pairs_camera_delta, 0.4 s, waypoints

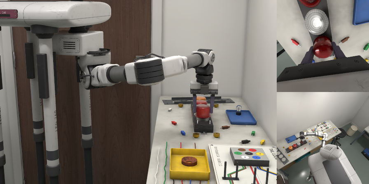R 272 75 1601, 0 97 22, 100 2 -9, 57. Base. Camera 1389, 0 -97 -24

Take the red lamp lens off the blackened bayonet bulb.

position x=-17 y=-60 z=+6 rotation rx=+0.6 ry=+0.0 rz=+0.1 grip=-4
